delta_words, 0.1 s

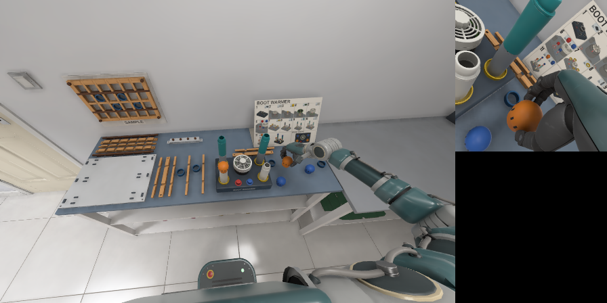R 297 618 433, 1 100 0, -42 0 91, 41, tips 15 18 124, 25 74 125, 6 75 125, -10 41 57, -21 41 52. Base. Camera 787, 0 78 62, 100 0 0

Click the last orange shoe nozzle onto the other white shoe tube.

R left 34 up 42 near 11 tipaway 0 close 15t504542485i497478494m500478492r499501499l500500500 B500500500
